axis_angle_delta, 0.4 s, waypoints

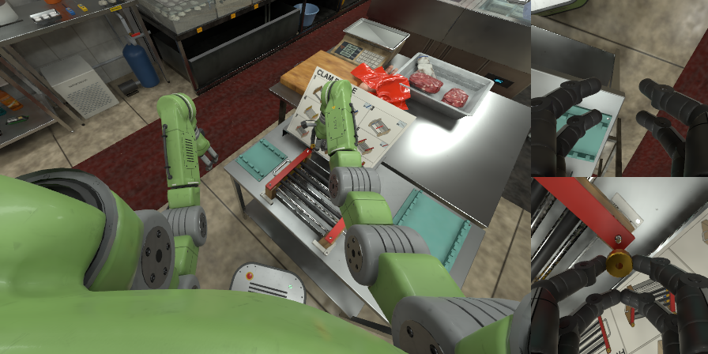R 657 -81 139, 0 0 -100, 97 23 0, 20, tips 18 -18 147, 18 18 146, -18 7 143, -18 -6 143. L 455 338 173, 3 -1 -100, 24 97 0, 35, tips 18 26 147, 18 -25 146, -18 -26 147, -18 26 147. Base. Head 13 60. Camera 100 16 784, 49 11 -87, 23 -97 0

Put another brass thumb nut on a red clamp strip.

right position: -0.3 0.9 -0.1; rotation: 0.99 0.00 0.13 0.4; gripper: 0.4; thumb: 0.0 1.2 -0.5; index: 0.0 -1.8 -0.7; middle: 0.0 -0.5 -0.2; ring: 0.0 0.5 -0.2
left position: 0.0 0.0 0.0; rotation: 0.78 0.33 -0.52 0.7; gripper: 3.4; thumb: 0.0 -0.1 0.0; index: 0.0 0.1 0.0; middle: 0.0 0.0 0.0; ring: 0.0 0.0 0.0
base: 0.0 0.0 0.0
head: -0.1 -0.2
